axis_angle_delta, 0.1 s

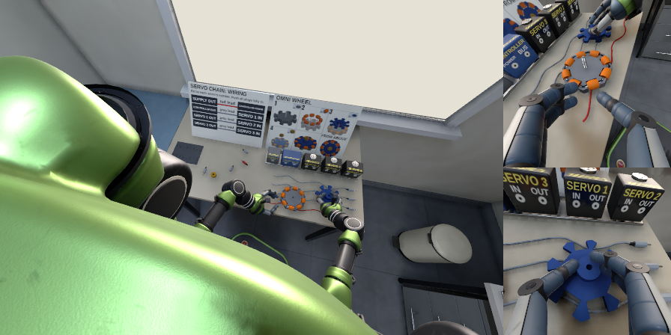R 534 -142 29, 79 17 -58, 34 -92 20, 21, tips 0 -20 144, 12 12 144, -12 24 147. L 356 69 65, 63 -52 -58, -74 -63 -24, 26, tips 0 22 145, 12 -21 146, -12 -21 146. Base. Camera 85 32 939, 38 23 -90, 52 -85 0

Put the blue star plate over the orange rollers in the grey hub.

right position: 0.0 0.0 0.0; gripper: 0.4; thumb: 0.0 1.1 -0.4; index: 0.0 -0.3 -0.1; middle: 0.0 -1.7 -0.5
left thumb: 0.0 0.0 0.0; index: 0.0 0.0 0.0; middle: 0.0 0.0 0.0
